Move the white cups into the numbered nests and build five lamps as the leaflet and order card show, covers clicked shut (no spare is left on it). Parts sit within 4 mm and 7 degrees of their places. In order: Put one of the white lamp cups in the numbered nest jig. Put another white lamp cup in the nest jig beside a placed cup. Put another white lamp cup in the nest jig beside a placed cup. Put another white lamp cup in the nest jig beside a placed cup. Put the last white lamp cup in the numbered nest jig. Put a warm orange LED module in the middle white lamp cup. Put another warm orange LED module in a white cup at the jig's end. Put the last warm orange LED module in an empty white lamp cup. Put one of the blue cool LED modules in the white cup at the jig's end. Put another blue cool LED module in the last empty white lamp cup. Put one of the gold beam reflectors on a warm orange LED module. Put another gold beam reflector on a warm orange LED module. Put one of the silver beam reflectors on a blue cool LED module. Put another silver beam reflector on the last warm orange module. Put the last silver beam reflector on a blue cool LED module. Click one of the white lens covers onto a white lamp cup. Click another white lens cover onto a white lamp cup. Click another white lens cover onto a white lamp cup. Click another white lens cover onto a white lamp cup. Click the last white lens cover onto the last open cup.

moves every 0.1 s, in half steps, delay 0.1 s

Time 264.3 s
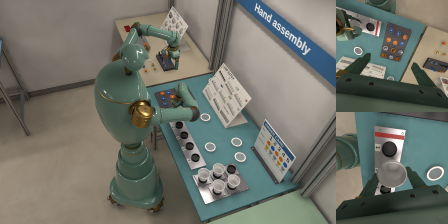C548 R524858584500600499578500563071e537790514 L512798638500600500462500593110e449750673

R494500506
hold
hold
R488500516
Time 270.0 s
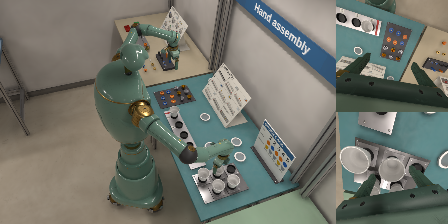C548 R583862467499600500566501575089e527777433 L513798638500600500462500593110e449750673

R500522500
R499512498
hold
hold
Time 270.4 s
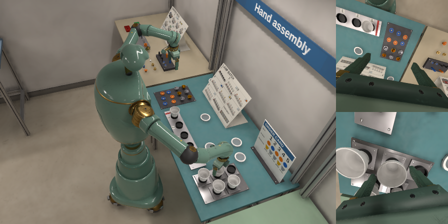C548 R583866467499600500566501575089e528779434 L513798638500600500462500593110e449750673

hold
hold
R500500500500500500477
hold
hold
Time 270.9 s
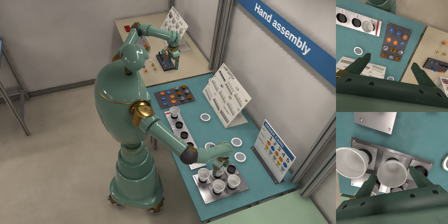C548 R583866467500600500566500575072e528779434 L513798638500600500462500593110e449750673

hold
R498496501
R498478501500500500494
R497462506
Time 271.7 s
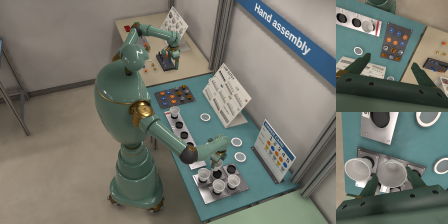C548 R576858478500600500566500575071e527776433 L513798638500600500462500593110e449750673

R448494594
R447496592
R448496591
R448496594
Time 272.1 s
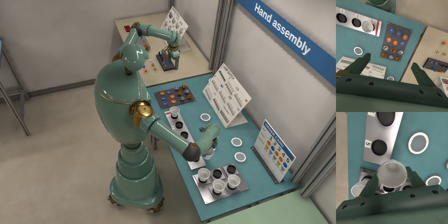C548 R565857499501600500566500575071e532778439 L513798638500600500462500593110e449750673

R448496594e531508551
R448498591
R448498591501498502500
R445498593
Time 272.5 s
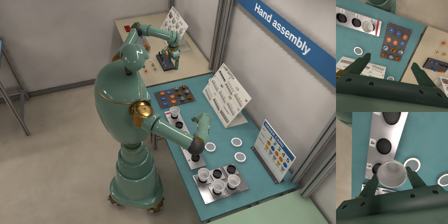C548 R554857519500600500565500576071e539780452 L513798638500600500462500593110e449750673

R447498592
R448498594
R448498594
R448500591
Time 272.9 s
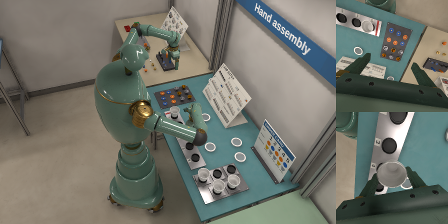C548 R542857539500600500565500576071e544784470 L513798638500600500462500593110e449750673

R449504589
R452504585
R461504566
R473504545
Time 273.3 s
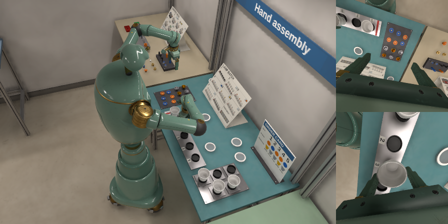C548 R533858557500600499565500576071e544787488 L513798638500600500462500593110e449750673

R487504521
R496500505
hold
hold
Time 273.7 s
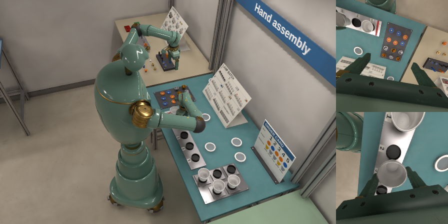C548 R531859560500600500565500576071e543788490 L513798638500600500462500593110e449750673

R490500519
R481502536
R477510541
R479520535
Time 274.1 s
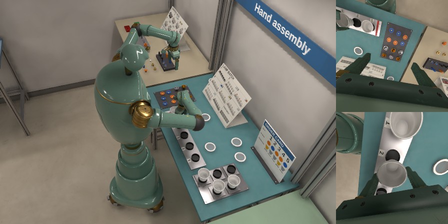C548 R528860566500600499565500576071e542789497 L512798638500600500462500593110e449750673

R487528521
R496532505
R499530498
R499526498
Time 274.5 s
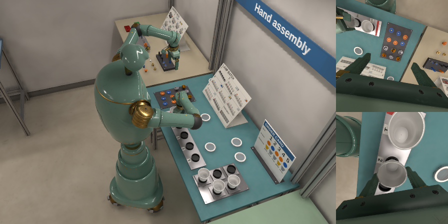C548 R526866568500600500565500576071e540794500 L513798638500600500462500593110e449750673

R499516498
hold
hold
R500498500
R500498500501502502514
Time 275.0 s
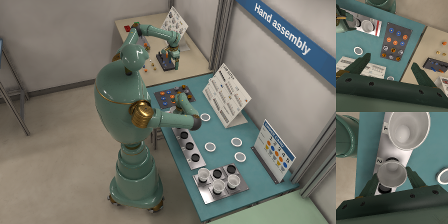C548 R526869568500600500565500576071e540795500 L513798638500600500462500593110e449750673

R500498500500502500513
R499500498500500500500
hold
R500496500
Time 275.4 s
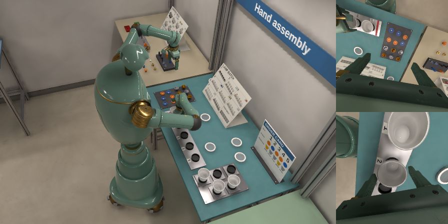C548 R526869568500600500565500576084e540795500 L513798638500600500462500593110e449750673

R500478500
R503460494e510482490
R521458468e515478462
R541468438
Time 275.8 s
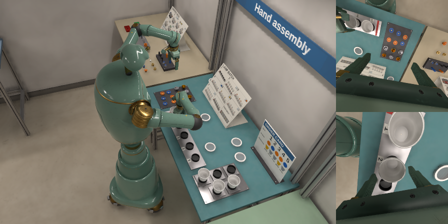C548 R528862565500600500565500576084e542791496 L512798638500600500462500593110e449750673

R552482418
R554490409500500500505
R556494408
R557494410
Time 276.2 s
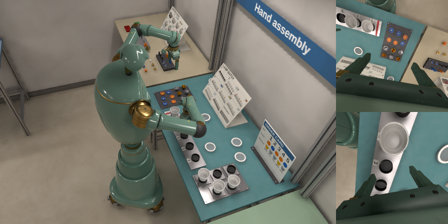C548 R540859547500600501565499576089e544786477 L513798638500600500462500593110e449750673

R559496409
R556496408
R557496410497500499500
R557496410
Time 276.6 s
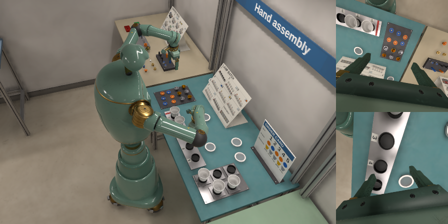C548 R553858527500600501565500576089e541781459 L513798638500600500462500593110e449750673

R556498408
R556498408
R558498407
R557498410
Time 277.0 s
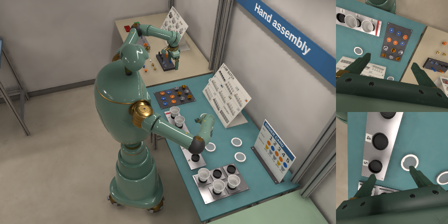C548 R565858507500600500565500576089e536778446 L513798638500600500462500593110e449750673

R557498410
R556496408
R556498408
R556498408
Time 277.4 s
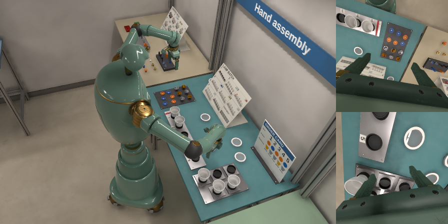C548 R577857488499600501565500576089e532776439 L513798638500600500462500593110e449750673

R556498408
R556498408
R555500411
R557502410
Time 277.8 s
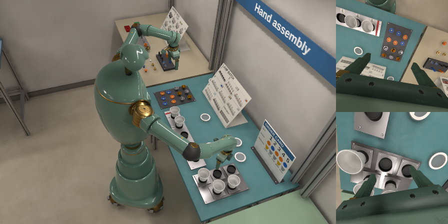C548 R590857468499600501565500576089e531775437 L513798638500600500462500593110e449750673

R555502411
R553504415
R540504433
R527504455
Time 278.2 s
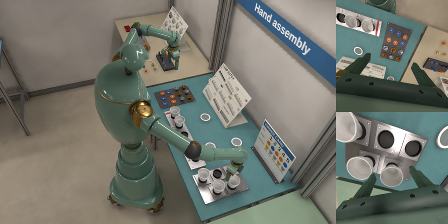C548 R601858450499600501565500576089e534778442 L513798638500600500462500593110e449750673

R513502479
hold
R500500500
hold
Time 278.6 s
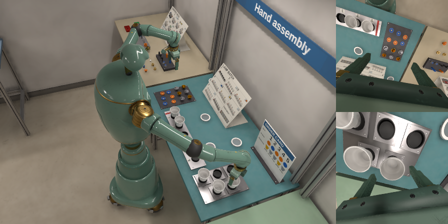C548 R603858448499600501565500576089e535779444 L513798638500600500462500593110e449750673

R500502500
R501516502497500499500
R501530502
R499536503
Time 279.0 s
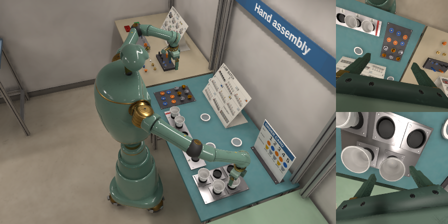C548 R603862448500600500565500576089e535781446 L513798638500600500462500593110e449750673

R498534501
R498520501
hold
hold
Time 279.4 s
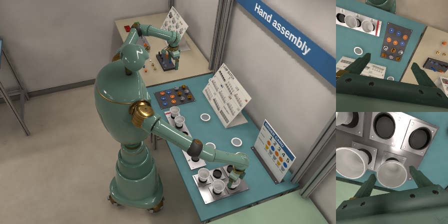C548 R603866448500600500565500576089e536784449 L513798638500600500462500593110e449750673

hold
R499500498
R499500498500500500477
hold
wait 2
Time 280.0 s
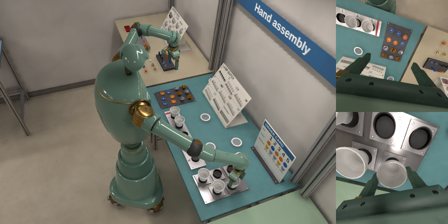C548 R603866448500600500565500576072e536784449 L513798638500600500462500593110e449750673

R500488500500500500494
R500468500
R489458518500502500500
R469464547502508499500
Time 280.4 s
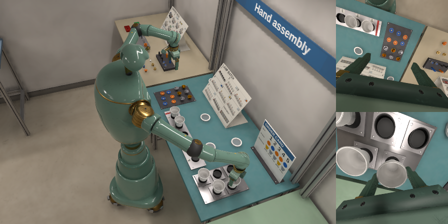C548 R602861449500600499566500575071e535780445 L513798638500600500462500593110e449750673

R450476570502512499500
R441486582501514502500
R437492588501516502500
R438494590501516502500
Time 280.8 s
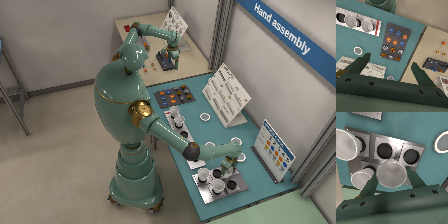C548 R590858466501600499573500568071e530776436 L512798638500600500462500593110e449750673

R437494591503514501500
R436496589503514501500
R436498589501516502500
R437498591501516502500
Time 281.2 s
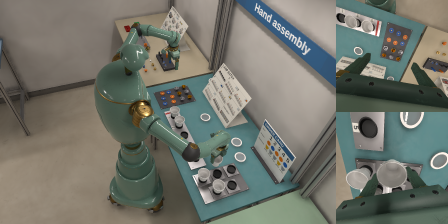C548 R576857485500600500581500559071e530776437 L512798638500600500462500593110e449750673

R438498590501514502500
R437498588501514502500
R436498587500514500500
R436500589500514500500
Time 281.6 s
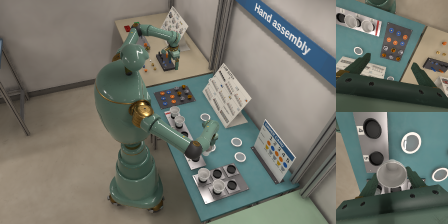C548 R563857505500600499587500550071e534778443 L513798638500600500462500593110e449750673

R437500588501514502500
R437500588501514502500
R439502587502514499500
R438504586502516499500
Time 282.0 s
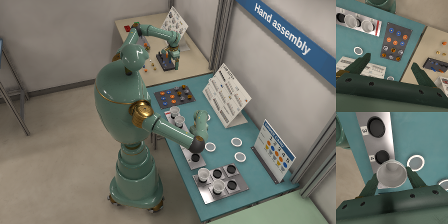C548 R549858524500600500592500540071e539783455 L513798638500600500462500593110e449750673

R447504574501514502500
R460506555501508502500
R475506533500504500500
hold
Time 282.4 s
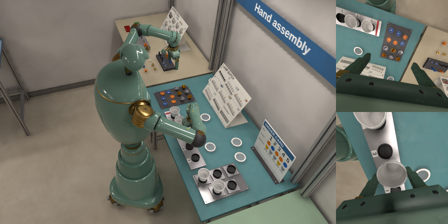C548 R541859536500600500594500533071e542787466 L513798638500600500462500593110e449750673

hold
hold
R500498500
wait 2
R500498500
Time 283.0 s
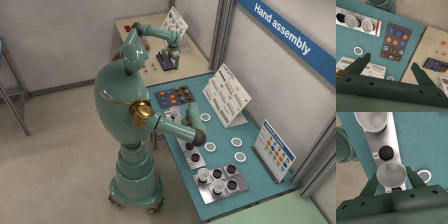C548 R541859537500600500594500533071e542787467 L513798638500600500462500593110e449750673

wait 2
R487500517
R473502534
R471512537
R473522534
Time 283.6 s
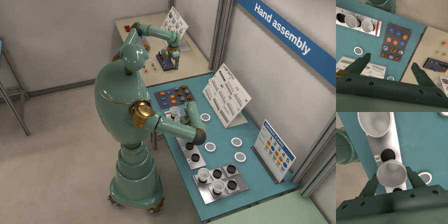C548 R537859541500600499594500533071e542789472 L513798638500600500462500593110e449750673

R484528521
R494532506
R497530499
R499526498
